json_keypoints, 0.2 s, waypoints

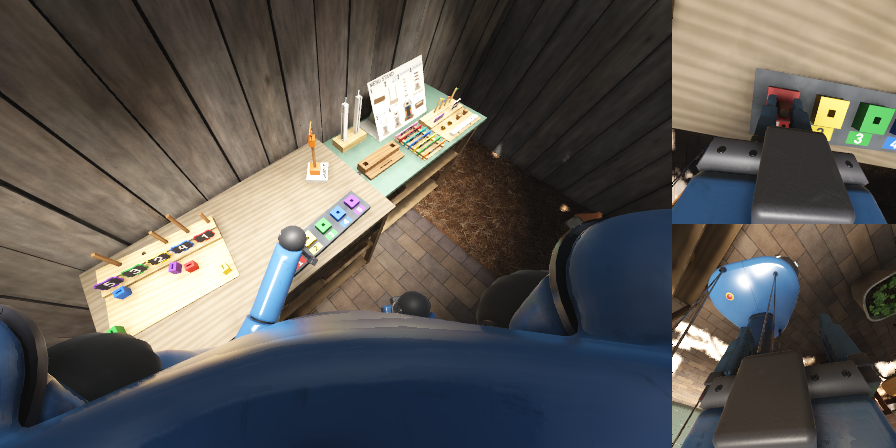R 150 -204 856, 1 0 -100, 0 -100 0, 94. L 430 119 876, 28 21 -94, 60 -80 0, 22. Base. Camera 95 -9 1648, 47 -7 -88, -14 -99 0
{"right": {"points": [149.3, -204.6, 975.6, 149.9, -147.5, 855.7, 149.8, -261.5, 855.6]}, "left": {"points": [396.0, 93.9, 989.0, 442.3, 101.7, 876.6, 417.1, 135.5, 876.4]}, "base": [0.0, 0.0, 0.000]}

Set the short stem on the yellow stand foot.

{"right": {"points": [149.0, -204.4, 976.3, 149.7, -147.3, 856.4, 149.6, -261.3, 856.3]}, "left": {"points": [396.7, 94.1, 1011.3, 443.9, 99.4, 898.5, 415.1, 138.0, 898.6]}, "base": [-0.2, -0.3, 0.000]}
